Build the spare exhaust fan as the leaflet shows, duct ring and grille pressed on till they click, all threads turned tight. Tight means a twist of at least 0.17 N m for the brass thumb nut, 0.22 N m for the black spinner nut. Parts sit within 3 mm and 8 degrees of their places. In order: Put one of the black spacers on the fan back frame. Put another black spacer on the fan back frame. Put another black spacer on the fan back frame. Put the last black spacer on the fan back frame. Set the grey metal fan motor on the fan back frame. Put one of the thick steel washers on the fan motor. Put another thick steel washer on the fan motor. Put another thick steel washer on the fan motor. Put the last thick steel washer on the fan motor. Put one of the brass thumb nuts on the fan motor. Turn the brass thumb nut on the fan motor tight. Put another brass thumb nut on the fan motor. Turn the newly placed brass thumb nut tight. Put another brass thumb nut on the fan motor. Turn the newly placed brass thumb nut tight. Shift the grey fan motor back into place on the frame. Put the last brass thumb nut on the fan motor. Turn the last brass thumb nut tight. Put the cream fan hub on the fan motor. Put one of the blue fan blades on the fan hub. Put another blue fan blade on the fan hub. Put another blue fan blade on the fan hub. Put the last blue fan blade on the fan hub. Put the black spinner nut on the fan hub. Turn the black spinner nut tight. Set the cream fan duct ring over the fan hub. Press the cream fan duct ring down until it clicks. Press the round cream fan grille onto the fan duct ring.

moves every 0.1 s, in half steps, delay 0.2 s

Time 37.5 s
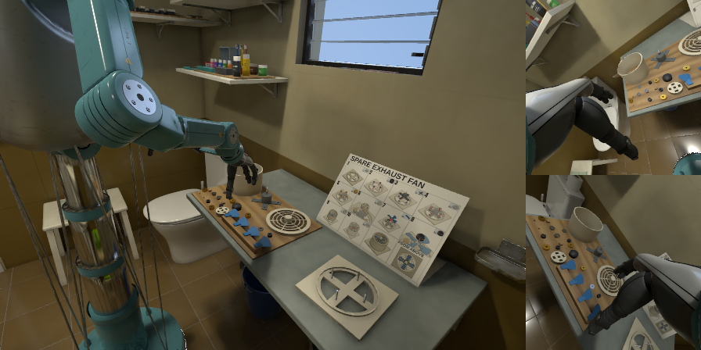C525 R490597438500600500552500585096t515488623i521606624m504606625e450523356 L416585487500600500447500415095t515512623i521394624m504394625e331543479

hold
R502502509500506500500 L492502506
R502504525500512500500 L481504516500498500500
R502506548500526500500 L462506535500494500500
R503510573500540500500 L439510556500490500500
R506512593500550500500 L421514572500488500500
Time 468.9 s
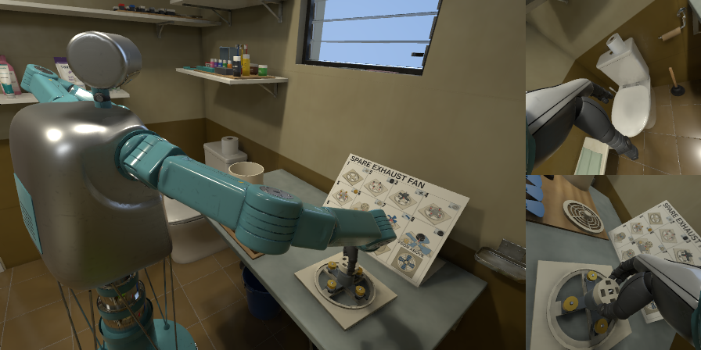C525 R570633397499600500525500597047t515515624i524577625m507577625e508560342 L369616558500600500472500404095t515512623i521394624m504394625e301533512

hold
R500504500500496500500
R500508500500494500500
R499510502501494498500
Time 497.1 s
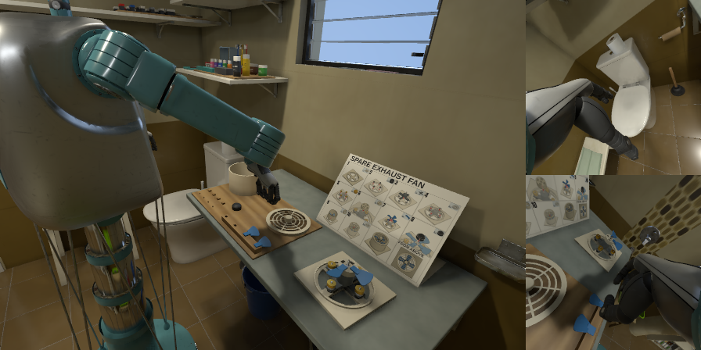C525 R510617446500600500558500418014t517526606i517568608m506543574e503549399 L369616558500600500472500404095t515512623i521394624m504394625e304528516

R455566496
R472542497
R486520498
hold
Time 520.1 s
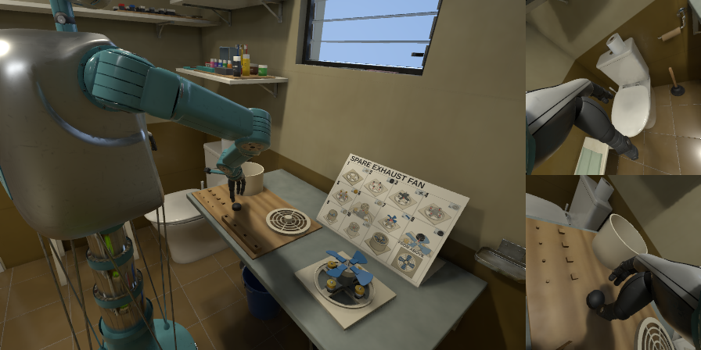C525 R482638496500600500533500594053t515513624i524581625m507580625e500547419 L369616558500600500472500404095t515512623i521394624m504394625e302530516

Re521516497 Le494506500
Re519516497 L500498500e494506500
Re517516498 Le496506499
Re516516500 Le496504499
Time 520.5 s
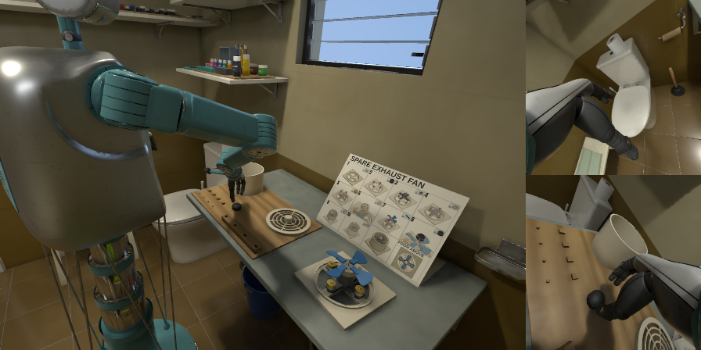C525 R482638496500600501533499594053t515513624i524581625m507580625e504550419 L369616558500600500472500404095t515512623i521394624m504394625e301531517

Re517516498 Le499504498
Re516516500 Le499506498
Re516516500 Le499504496
Re516518500 Le499504496
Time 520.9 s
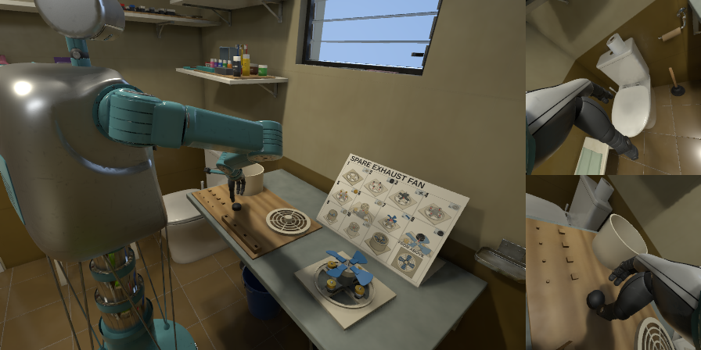C525 R482638496500600501533499594053t515513624i524581625m507580625e508553418 L369616558500600500472500404095t515512623i521394624m504394625e300532516

Re516518500 Le500504494
Re516518500 L500500500e500504492
Re515518500 L500502500e502502492
R500502500e512516501 Le502500492
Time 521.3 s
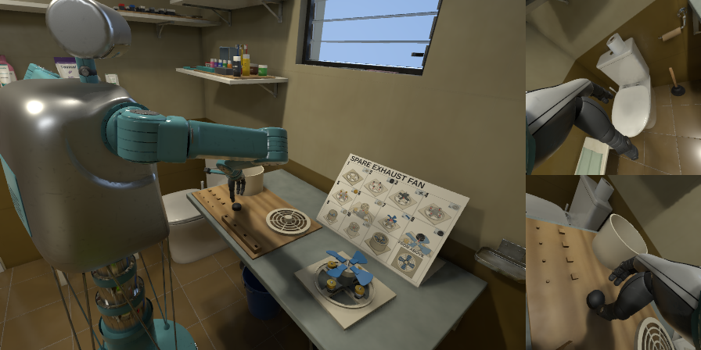C525 R482638496500600501533499594053t515513624i524581625m507580625e511557418 L369616558500600500472500404095t515512623i521394624m504394625e300533515

Re508512502 Le502500494
Re506510502 Le502502494
Re506508502 L500502500e501502496
Le501502496
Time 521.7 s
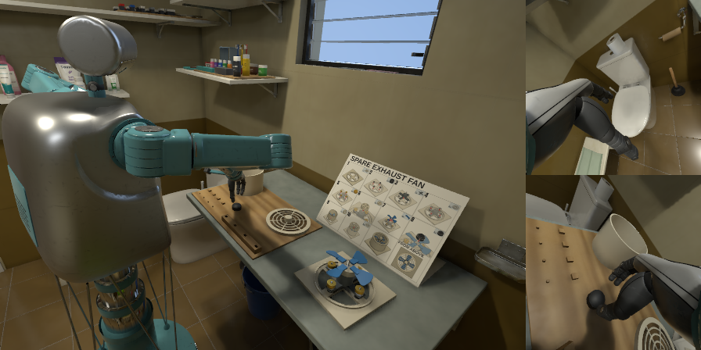C525 R482638496500600501533499594053t515513624i524581625m507580625e514560418 L369616558500600500472500404095t515512623i521394624m504394625e301533514

hold
R500502500
hold
hold
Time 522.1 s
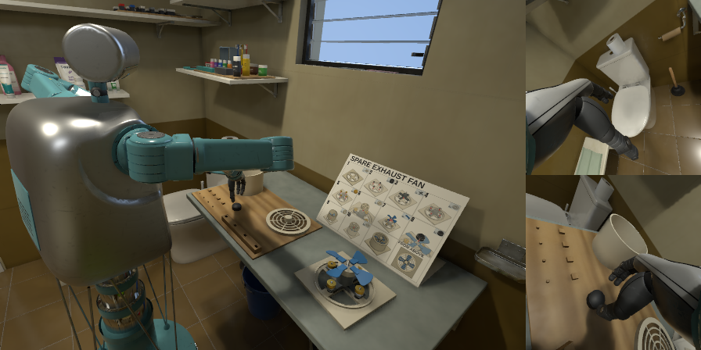C525 R482638496500600500533500594053t515513624i524581625m507580625e515561418 L369616558500600500472500404095t515512623i521394624m504394625e301533513

hold
hold
R500514500
R501528498
R501540498
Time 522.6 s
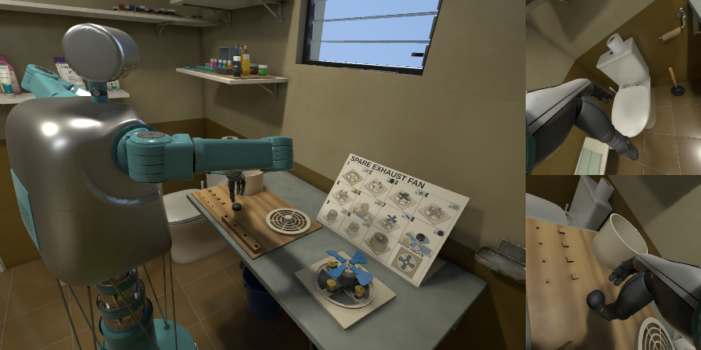C525 R482638496500600500533500594053t515513624i524581625m507580625e515562418 L369616558500600500472500404095t515512623i521394624m504394625e301534513

R502542501498502499500t500503500i500497500m500497500
R500540500t500505500i500495500m500495500
R498532499500500500500t500505500i500495500m500495500
R500518500t500504500i500495500m500495500
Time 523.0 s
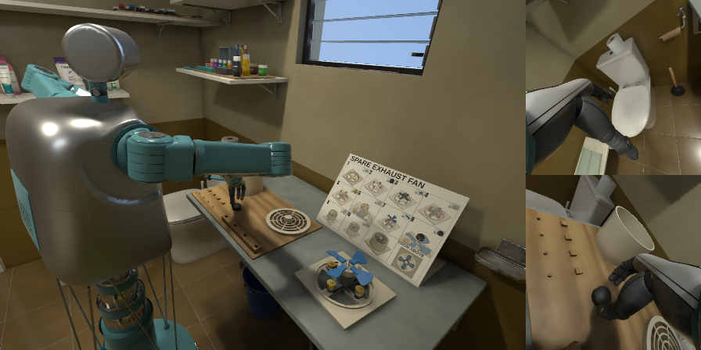C525 R483645496500600500533500594052t515513624i524580625m507580625e514566419 L369616558500600500472500404095t515512623i521394624m504394625e301534513

Rt500504500i500495500m500495500
Rt500504500i500495500m500495500
Rt500504500i500495500m500495500
Rt500504500i500495500m500495500
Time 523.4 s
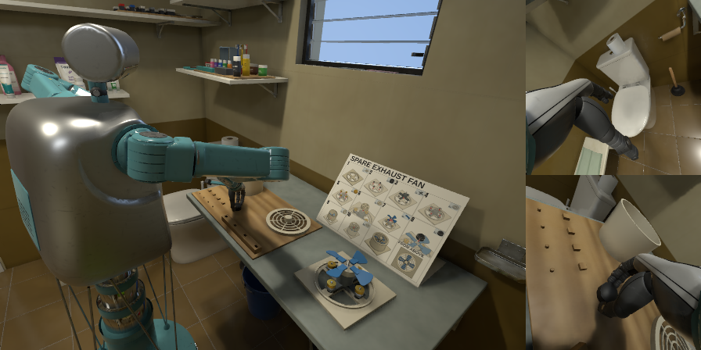C525 R483649496500600500533500594040t515519624i524574626m507573625e513569419 L369616558500600500472500404095t515512623i521394624m504394625e301534513

Rt500502500i500498500m500499500
Rt500510498i500496499m500496498
Rt501517496i499493498m499494497
Rt501519496i499492498m499492497
R500492500t502519495i499490497m500490497
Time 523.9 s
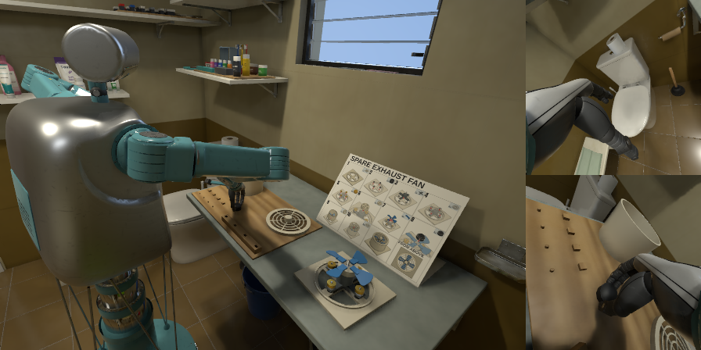C525 R483649496500600500533500594034t515521625i524570626m507570625e513569419 L369616558500600500472500404095t515512623i521394624m504394625e301534513

R500480500i499490498
R500458500
R500436500t501518496e511454497
R500414500e512438495
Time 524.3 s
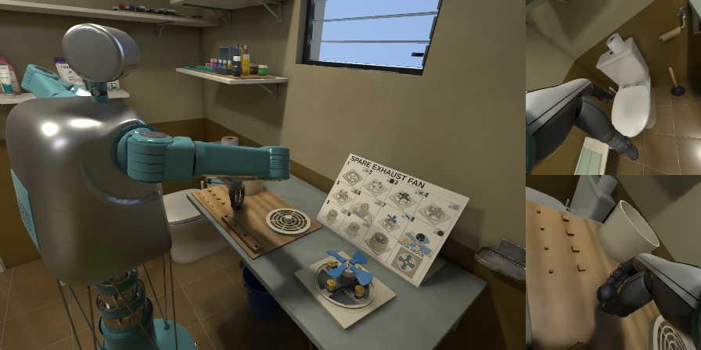C525 R483647496500600500534500594032t515522624i524569625m507569625e514568419 L369616558500600500472500404095t515512623i521394624m504394625e301534513

R500396500e511430490
R500388500e507430488
R500396500e503434490
R500414500
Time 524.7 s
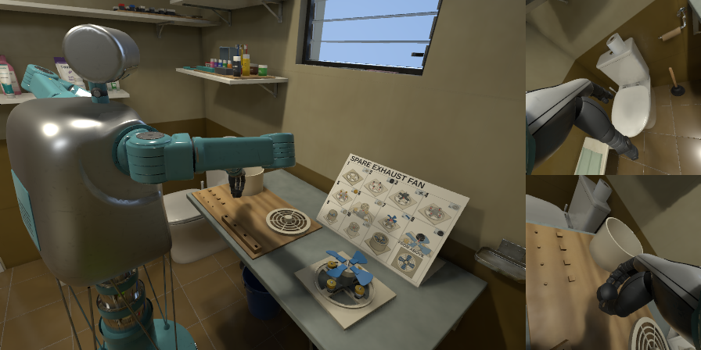C525 R483630496500600500534500594032t515522624i524569626m507569625e516557417 L369616558500600500472500404095t515512623i521394624m504394625e301534513

R498442499
R500468500
hold
hold
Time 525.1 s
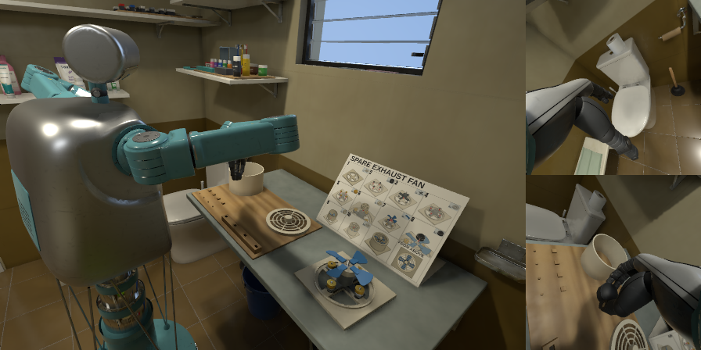C525 R483612496500600500533500594032t515522624i524569626m507569625e516546415 L369616558500600500472500404095t515512623i521394624m504394625e301534513

hold
hold
R499498502
R499496504
R498490508500498500500e499506504
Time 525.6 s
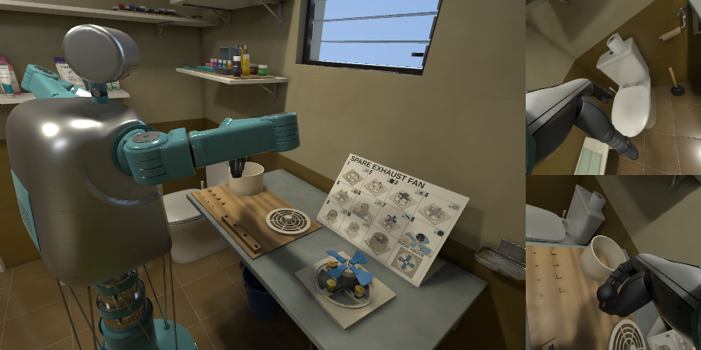C525 R483611496500600500534500594032t515522624i524569625m507569625e516545415 L369616558500600500472500404095t515512623i521394624m504394625e301534513

R497486512500496500500e502512501
R498482514500494500500e502514501
R500476516500494500500e501522502
R503470519500494500500e501524502
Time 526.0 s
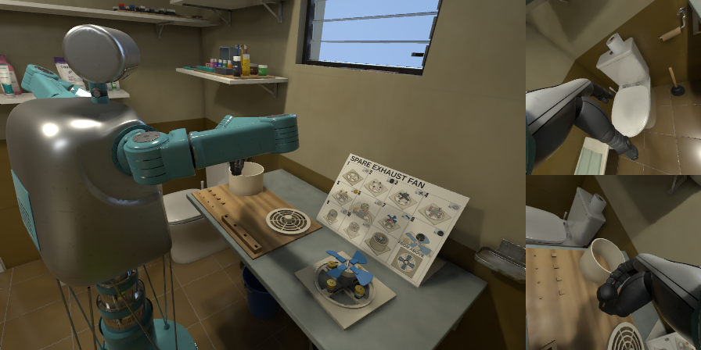C525 R482608498500600500532500595032t515522624i524569625m507569625e516546415 L369616558500600500472500404095t515512623i521394624m504394625e301534513

R509466521500494500500e498526508
R513462520t502519495m499491497e498528506
R523460516500496500500e499534502
R534458513e500536500
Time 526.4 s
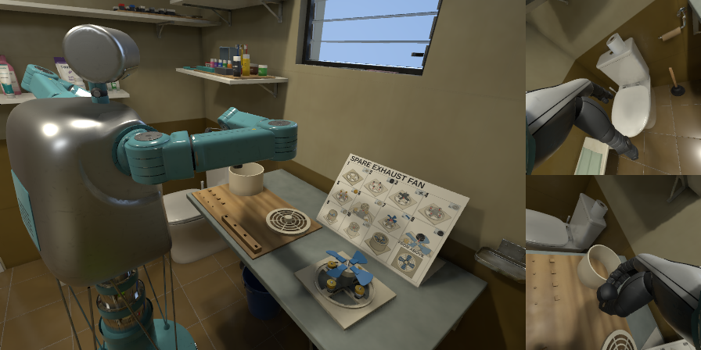C525 R483602502500600500527500596032t515522624i524569626m507569625e516551416 L369616558500600500472500404095t515512623i521394624m504394625e301534513

R547458509500498500500e501540496
R560458501e500542494
R572460492500502500500e502542486
R586466480501504498500e501546482
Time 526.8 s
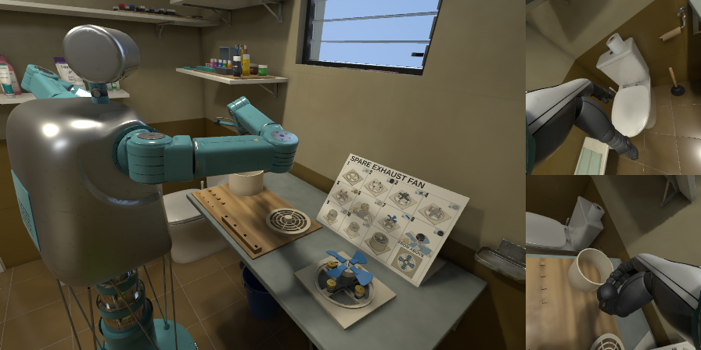C525 R491593505500600499526501597032t516522624i524569626m506569625e516558417 L369617558500600500472500404095t515512623i521394624m504394625e301534513

R600476467501506498500e500552475
R610486453500508500500e501552467
R618496436500510500500e501552459
R621506420500510500500e501552451
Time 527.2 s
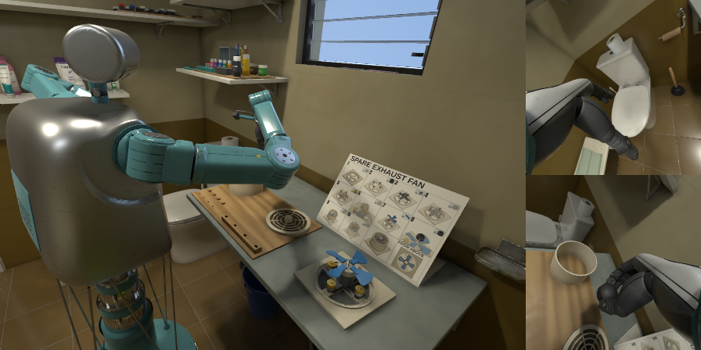C525 R510586500500600500528500596032t516522624i524569626m506569625e516568413 L369616558500600500472500404095t515512623i521394624m504394625e301534513

R620516406501510498500e498552444
R615524394501512498500e496550439
R605532385498512499500e492546436
R595536378498510499500e488544435
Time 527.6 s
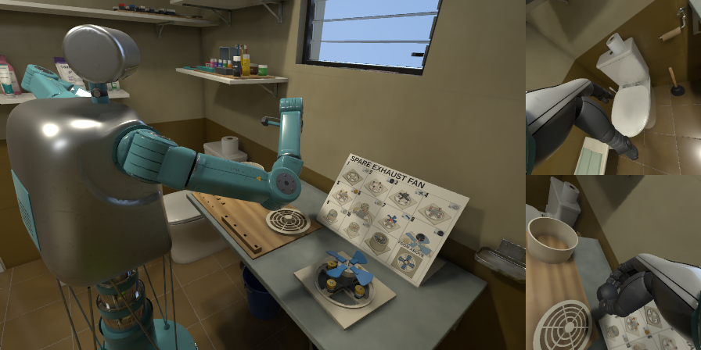C525 R536588482500600501535500594032t516522624i524569626m506569625e516579403 L369617558500600500472500404095t515512623i521394624m504394625e301534513

R583538375499508498500e485542434
R573538375501508498500e482538437
R560536375500508500500e479532440
R549534379498508499500e480528445
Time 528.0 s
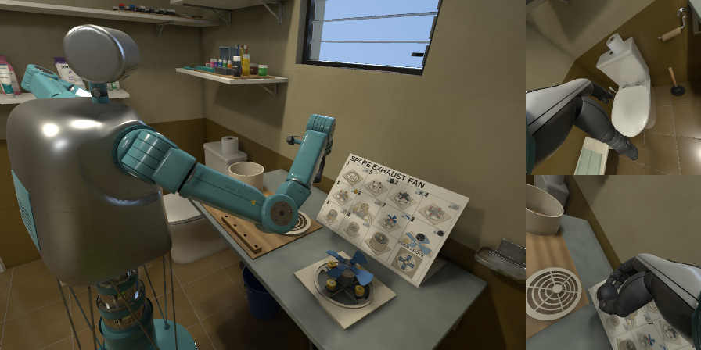C525 R555596456500600500542500591032t516522624i524569626m506569625e514589389 L369616558500600500472500404095t515512623i521394624m504394625e301534513

R539532384498506499500e478524451
R531530390498504499500e479522455
R525526397498504499500e480516459
R519524406498504499500e481514464
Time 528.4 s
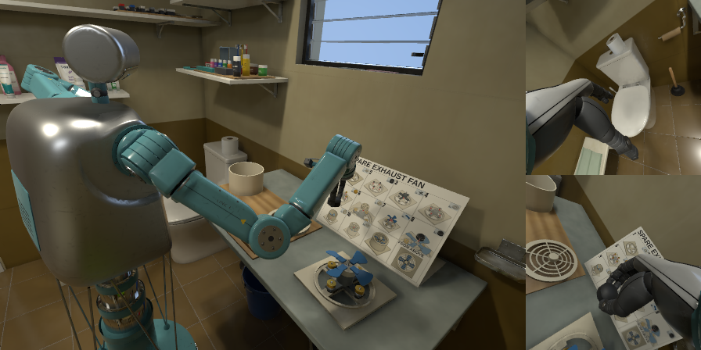C525 R565603431500600501546500589032t516522624i524569626m506569625e510595376 L369616558500600500472500404095t515512623i521394624m504394625e301534513

R513518412e482512468
R509516422500502500500e484510473
R506514431e486508476
R503512441498502499500e489504480
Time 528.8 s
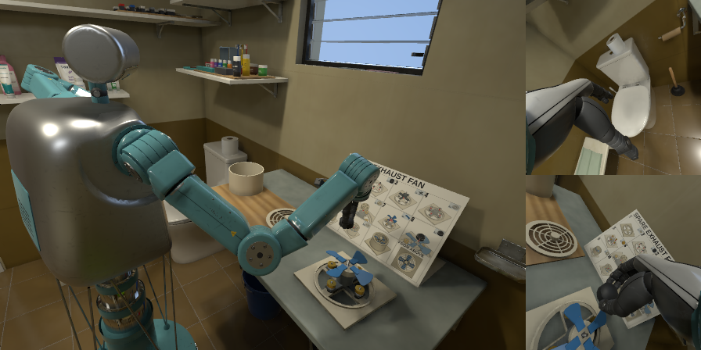C525 R569608411500600500548499588032t516522624i524569626m506569625e505599369 L369617558500600500472500404095t515512623i521394624m504394625e301534513

R503508451498502499500e492502483
R502506463e495502488
R500504475
R499502487
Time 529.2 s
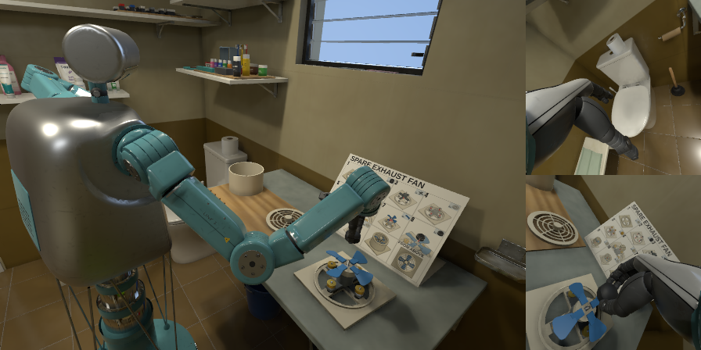C525 R570610399500600501549499587032t516522624i524569626m506569625e503600364 L369616558500600500472500404095t515512623i521394624m504394625e301534513

hold
hold
hold
R500514500
R498530501500502500500
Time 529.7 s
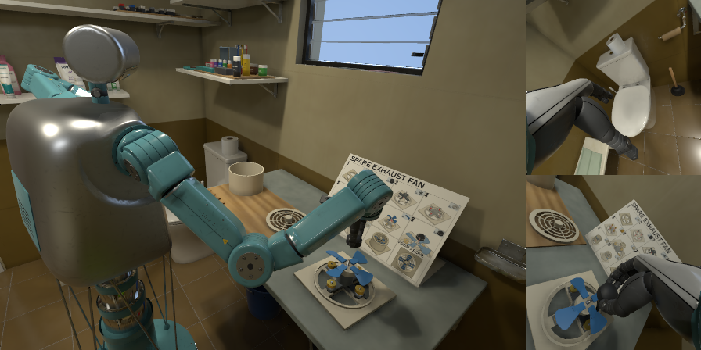C525 R570611397500600500549500587032t516522624i524569626m506569625e502600363 L369616558500600500472500404095t515512623i521394624m504394625e301534513

R498546501
R498552499
R500544500
R500530500
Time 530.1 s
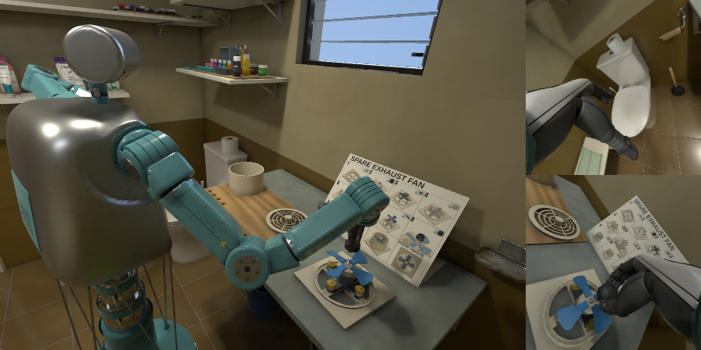C525 R569616397500600500550500587032t516522624i524569626m506569625e500603363 L369616558500600500472500404095t515512623i521394624m504394625e301534513

R500516500
R498510499
hold
hold
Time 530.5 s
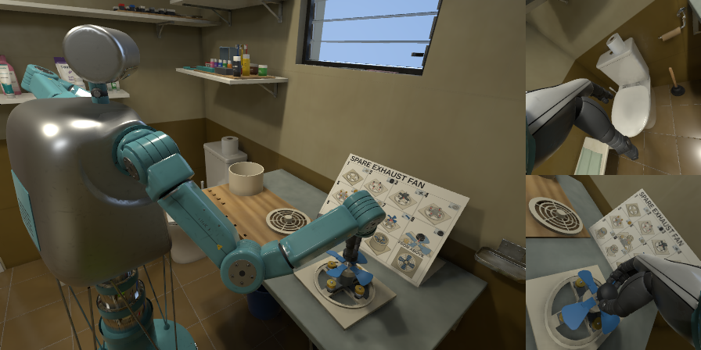C525 R569623397500600500549500587032t516522624i524569626m506569625e498605363 L369616558500600500472500404095t515512623i521394624m504394625e301534513

hold
R501502502500484500500
R501506502500466500500
R502508501500452500500
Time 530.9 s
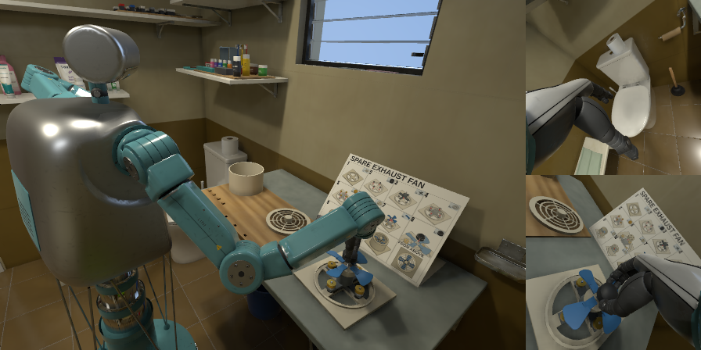C525 R569624397500600500549500587032t516522624i524569626m506569625e497606363 L369616558500600500472500404095t515512623i521394624m504394625e301534513

R502510501500452500500
R502510501500468500500
R500512500
R500508500
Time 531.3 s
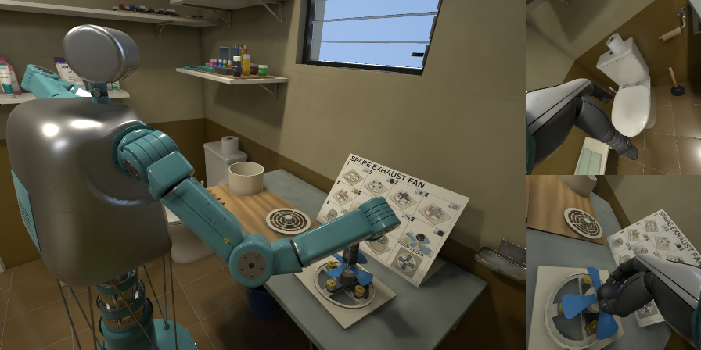C525 R570626397500600500519500598032t516522624i524569626m506569625e502600363 L369616558500600500472500404095t515512623i521394624m504394625e301534513

Rt501518496i498490497m500492498
hold
hold
R500504500500484500500t500517497i499491498
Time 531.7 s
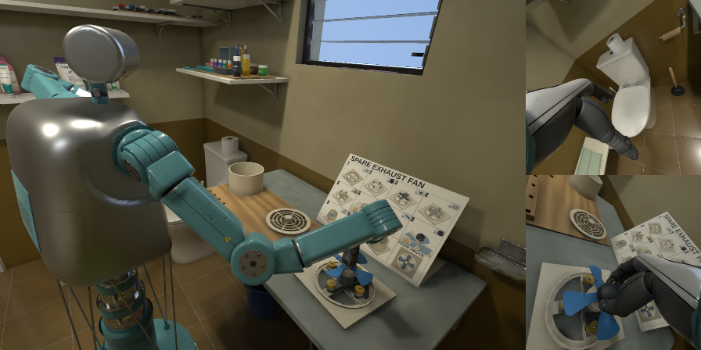C525 R570627397500600500516500599032t516522624i524569625m506569625e503599363 L369616558500600500472500404095t515512623i521394624m504394625e301534513

R500508500500472500500t500515497i499492498m500493498
R500508500500478500500m500494498
R500506500498498499500t501514497i499493498
R500504500498540499500
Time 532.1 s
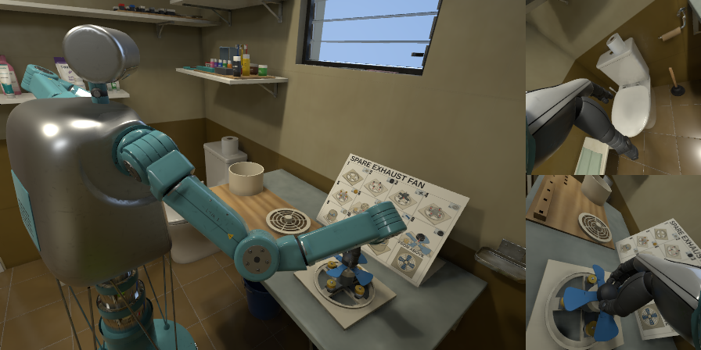C525 R570628397500600500504500600032t515522624i524569625m506569625e505598364 L369616558500600500472500404095t515512623i521394624m504394625e301534513

R502502501500578500500t500513497m500495498e449558497
R502502501500598500500
R500502500500602500500i499494499
R500500500500604500500t501513498m500495499e450552526
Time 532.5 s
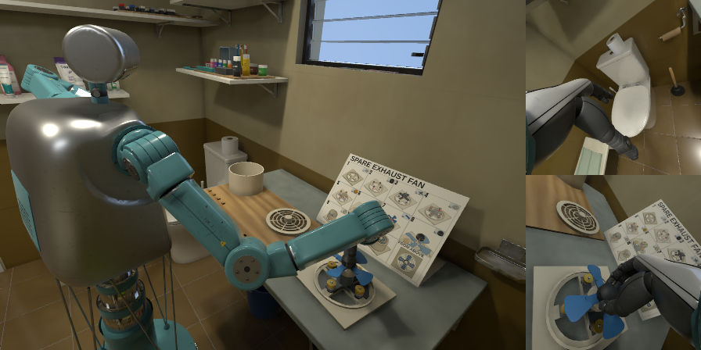C525 R570629397500600499539501592032t515521624i524569625m507569625e500603363 L369616558500600500472500404095t515512623i521394624m504394625e301534513

R502500501500602500500
R502502501500602500500
R502502501501602498500t502510498i499495499m500496499
R500502500500602500500t501503500i500499500m500499500
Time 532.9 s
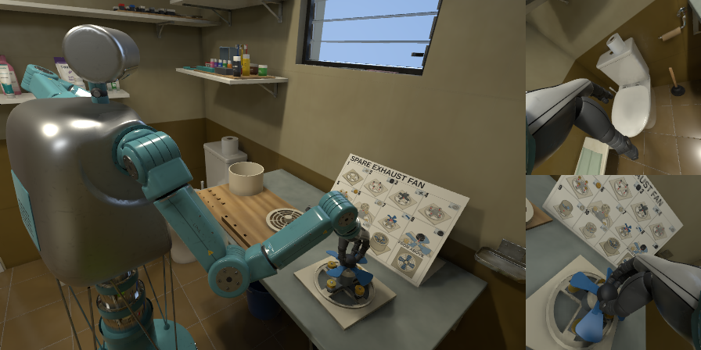C525 R570629397499600499591501542033t514521625i524569625m507569625e490614368 L369616558500600500472500404095t515512623i521394624m504394625e301534513

R500500500500588500500t500499500i500501500m500501500
R500496500500520500500t500499500i500502500m500501500
R500492500498446499500t500499500i500502500m500502500
R501492498498406499500t500498500i500503500m500502500e505486441
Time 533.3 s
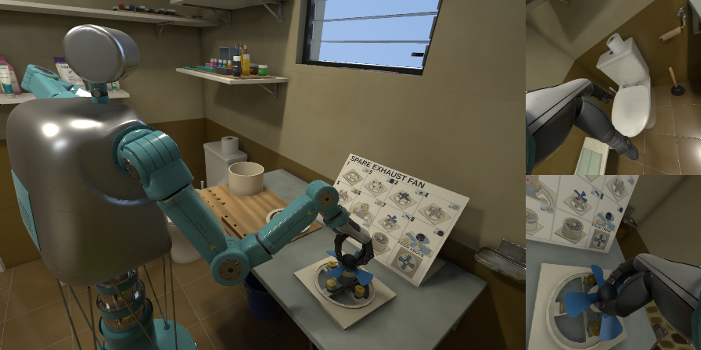C525 R570629397500600501598500479035t514520625i524570625m507571626e488618380 L369617558500600500472500404095t515512623i521394624m504394625e301534513

R501496498500396500500t500496500i500504500m500504500e513478443
R502500501501396502500
R500500500502396501500t500499500i500502500
R500498500502396501500t501501500i500501500
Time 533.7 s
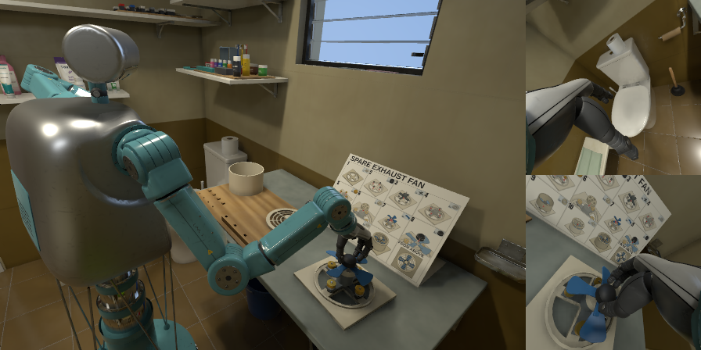C525 R570628397500600499591501542042t514517625i524574625m507574626e489615371 L369616558500600500472500404095t515512623i521394624m504394625e301534513

R500498500502396501500t501505500i500497500m500496500
R499500502502398501500i500498499m500498499e559438495
R500504500502412501500t501508499i500496500m499496499
R500504500500480500500t500502500i500499500m500499500
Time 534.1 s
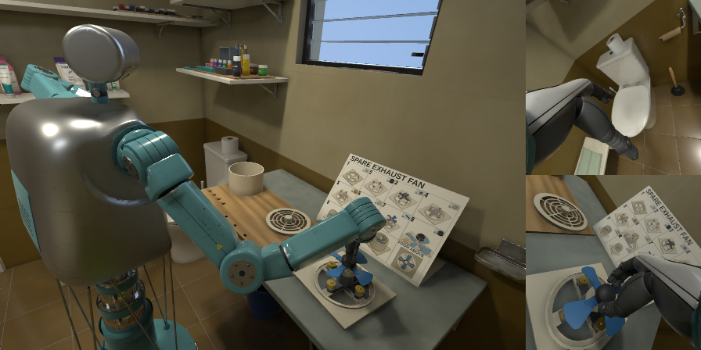C525 R570628397500600499538501593040t515519625i524573625m507573626e497605362 L369616558500600500472500404095t515512623i521394624m504394625e301534513

R500502500500554500500t500506499i500498500m500497500
R500500500501594498500t500510498i499497499m500496499
R500500500501602498500t501513497i499495499m500495498e443562514
R500498500500604500500t502511498
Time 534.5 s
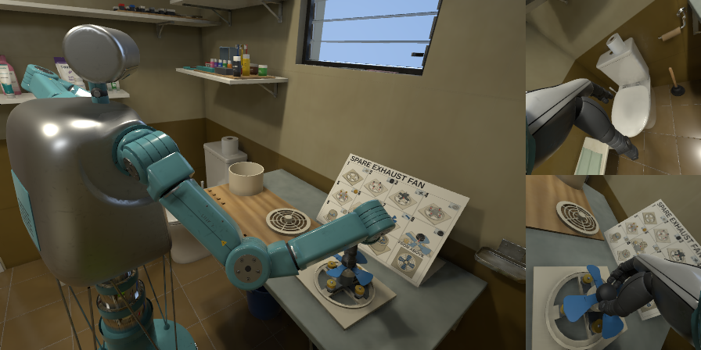C525 R570628397499600499538501592035t515521625i524571625m507571625e500602362 L369616558500600500472500404095t515512623i521394624m504394625e301534513

R500498500500604500500t502512498i500495500m500494499
R502498501501604498500t503511498
R500498500501604498500t502509499i500496500m499495499e483528562
R499498502500602500500t501503499i499499499m500499499
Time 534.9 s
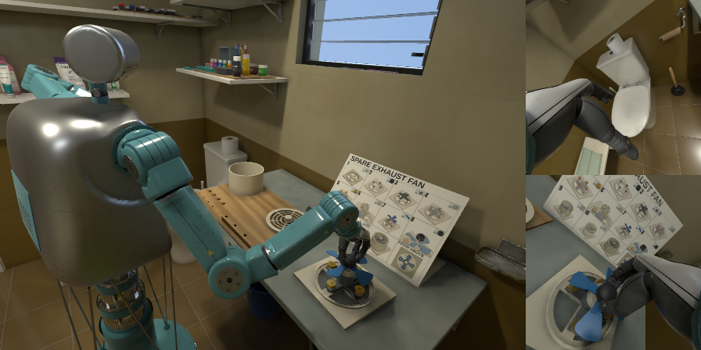C525 R570628397499600500591501542034t514522624i524571625m507571625e490613366 L369616558500600500472500404095t515512623i521394624m504394625e301534513

R501498502500588500500t499500500i499501500m500501500
R501496502498522499500t500499500i500502500m500502500
R500494500498448499500t501499500i500503500m500502500
R501496498498408499500t501498500i500503500m500503500
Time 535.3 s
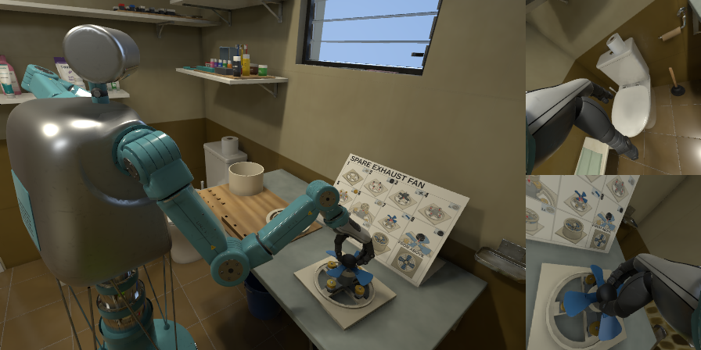C525 R570628397499600501598501480036t513520624i523571625m507572625e488617379 L369616558500600500472500404095t515512623i521394624m504394625e301534513

R501498498500398500500
R500498500502396501500
R502498501502396501500
R500498500502398501500e543454470
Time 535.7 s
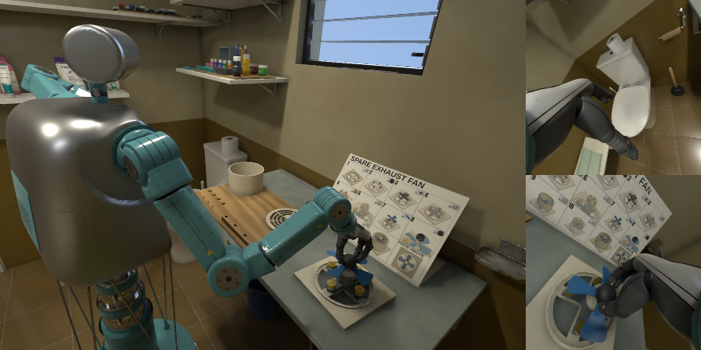C525 R570628397499600499591501542041t515518624i523574625m507575625e489615369 L369616558500600500472500404095t515512623i521394624m504394625e301534513

R500500500502398501500t500504500i500497500m500497500
R500502500500398500500t501504500i500499500m500498500
R500504500500412500500t501508499i500497499m500497499
R500502500502480501500t501511498i500496499m500496499
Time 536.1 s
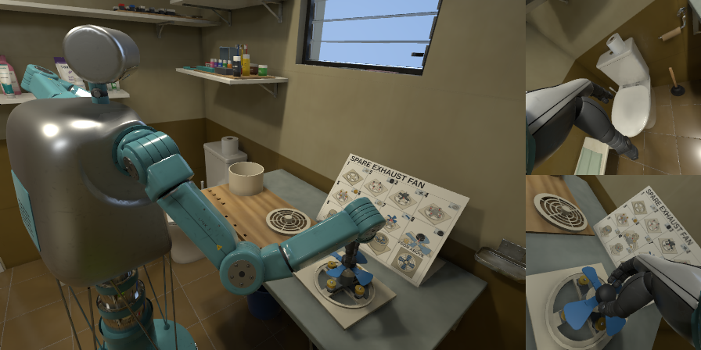C525 R570628397499600499538501593039t515519624i523573625m507574625e497605362 L369616558500600500472500404095t515512623i521394624m504394625e301534513

R502502501500554500500t500512497i500496499e465538499
R500502500501594498500t500512498i500495500m500496499
R500500500501604498500t502512498m499496499
R501500502500606500500e450554524
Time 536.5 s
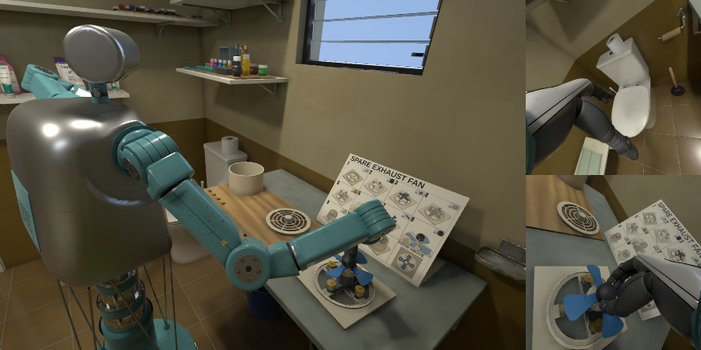C525 R570628397499600499538501593034t514522624i524571625m507571625e500602361 L369616558500600500471500404095t515512623i521394624m504394625e301534513

R501500502500606500500i499496499
R502500501501606498500t503510498i499497499
R502500501501604498500t503507499i499498500m500499500
R502500501501604498500t501502500i500499500
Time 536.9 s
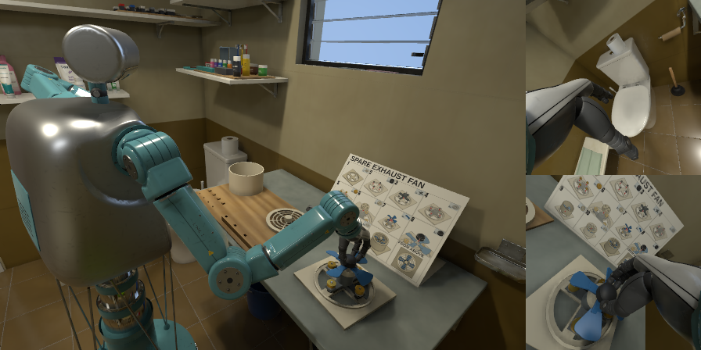C525 R570628397498600499590502543033t514522624i524570625m506570625e490612365 L369616558500600500472500404095t515512623i521394624m504394625e301534513

R501500502501598498500t500499500i501500500m500501500
R499498502499564498500t500499500i501501500m500502500
R500498500499528498500t500499500i500503500m500502500
Rt501498500i500504500m500503500
